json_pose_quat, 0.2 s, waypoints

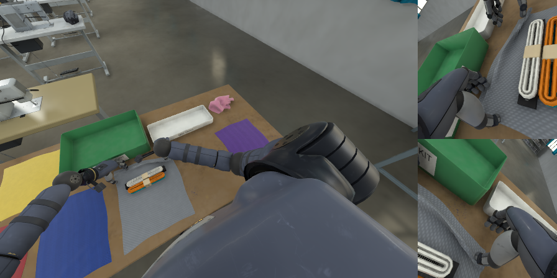R 536 -87 36, 0 0 -100, 99 -17 0, 56, tips 15 11 124, 21 82 126, 4 83 125, -12 83 122, -28 85 109. L 577 140 19, 0 0 -100, -53 85 0, 60, tips 15 -10 125, 21 -84 126, 4 -84 126, -12 -84 122, -28 -87 109. Base. Head -40 56. Camera 105 -45 700, 43 -36 -83, -64 -77 0
{"right": {"position": [0.536, -0.087, 0.036], "rotation": [0.001, -0.765, -0.644, -0.002], "gripper": 0.056, "thumb": [0.015, 0.011, 0.124], "index": [0.021, 0.082, 0.126], "middle": [0.004, 0.083, 0.125], "ring": [-0.012, 0.083, 0.122], "little": [-0.028, 0.085, 0.109]}, "left": {"position": [0.577, 0.140, 0.019], "rotation": [0.001, 0.276, -0.961, 0.001], "gripper": 0.060, "thumb": [0.015, -0.010, 0.125], "index": [0.021, -0.084, 0.126], "middle": [0.004, -0.084, 0.126], "ring": [-0.012, -0.084, 0.122], "little": [-0.028, -0.087, 0.109]}, "base": [0.000, 0.000, 0.000], "head": [-0.695, 0.976]}

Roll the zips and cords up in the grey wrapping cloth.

{"right": {"middle": [0.004, 0.082, 0.125], "ring": [-0.013, 0.083, 0.122], "little": [-0.027, 0.085, 0.109]}, "left": {"rotation": [0.001, 0.276, -0.961, 0.002], "thumb": [0.015, -0.009, 0.125], "ring": [-0.013, -0.085, 0.121]}}
